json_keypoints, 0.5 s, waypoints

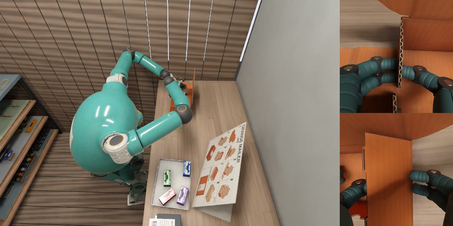R 456 172 88, 38 2 -93, -28 -95 -13, 40, tips 0 -29 129, 12 27 131, -12 30 131. L 541 350 15, 67 -23 -71, -32 -95 0, 0, tips 0 10 129, 12 -4 130, -12 -5 129. Base. Camera 203 -694 1030, 12 65 -75, 98 -20 -1
{"right": {"points": [410.3, 169.5, 199.2, 464.1, 200.2, 92.1, 447.0, 142.9, 84.1], "thumb": [0.0, -29.2, 129.3], "index": [11.5, 26.6, 130.5], "middle": [-11.5, 29.8, 131.4]}, "left": {"points": [460.2, 377.4, 100.3, 537.3, 340.6, 15.5, 543.7, 359.5, 15.4], "thumb": [0.0, 10.2, 129.2], "index": [11.5, -4.5, 130.1], "middle": [-11.5, -4.5, 129.3]}, "base": [0.0, 0.0, 0.000]}

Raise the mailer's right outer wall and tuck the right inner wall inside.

{"right": {"points": [404.5, 150.7, 200.1, 457.6, 176.3, 90.8, 437.9, 115.8, 85.7], "thumb": [0.0, -32.2, 129.3], "index": [11.5, 30.8, 130.4], "middle": [-11.5, 26.8, 129.5]}, "left": {"points": [458.9, 379.6, 80.6, 539.7, 341.0, 0.0, 546.1, 360.3, -0.2], "thumb": [0.0, -6.2, 117.2], "index": [11.5, 9.1, 121.2], "middle": [-11.5, 7.7, 121.4]}, "base": [0.0, -0.1, 0.000]}
